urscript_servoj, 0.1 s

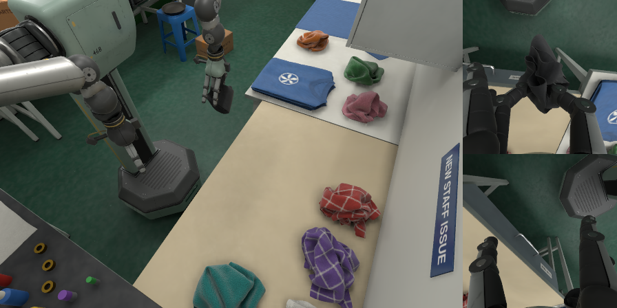R joints 122 54 -120 137 -74 8 20, 383 -245 944, 2 0 -100, -87 50 -2, 126, tips 0 -76 145, 23 71 150, 0 74 146, -23 74 147. L joints 114 36 -116 119 -71 11 82, 460 171 933, 0 0 -100, -4 100 0, 2, tips 0 14 143, 23 -87 142, 0 -6 142, -23 -78 145. Torso joints 706. Base. Camera 922 -495 1592, -32 49 -81, 87 49 -4
servoj([2.1239, 0.9385, -2.1007, 2.3984, -1.2911, 0.1359, 0.3502]) # right
rq_move(0) # right
set_thumb([0.000, -0.076, 0.145]) # right
set_index([0.023, 0.071, 0.150]) # right
set_middle([0.000, 0.074, 0.146]) # right
set_ring([-0.023, 0.074, 0.147]) # right
servoj([1.9848, 0.6357, -2.0253, 2.0708, -1.2427, 0.1949, 1.4310]) # left
rq_move(251) # left
set_thumb([0.000, 0.014, 0.143]) # left
set_index([0.023, -0.087, 0.142]) # left
set_middle([0.000, -0.006, 0.142]) # left
set_ring([-0.023, -0.078, 0.145]) # left
set_torso([0.706])
set_base([0.000, 0.000, 0.0000])

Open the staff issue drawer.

set_index([0.023, 0.076, 0.147]) # right
servoj([1.9851, 0.6353, -2.0251, 2.0712, -1.2432, 0.1951, 1.4319]) # left
rq_move(255) # left
set_thumb([0.000, -0.006, 0.133]) # left
set_index([0.023, -0.089, 0.139]) # left
set_middle([0.000, 0.018, 0.128]) # left
set_base([-0.009, 0.000, -0.0001])
